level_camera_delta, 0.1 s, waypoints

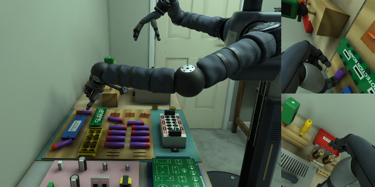R 35 144 1182, 0 100 0, -100 0 6, 96, tips 15 -12 123, 21 106 124, 4 106 125, -13 107 122, -28 104 102. L -213 387 885, -50 86 5, -9 0 -100, 13, tips 15 -27 124, 15 -66 126, 6 -43 74, -10 -40 66, -21 -39 60. Base. Camera 430, 0 35 94, 100 -1 0

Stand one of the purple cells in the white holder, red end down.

L500506496500500500501t499500500i500499500m500500501r500500500l500500501 B500500500
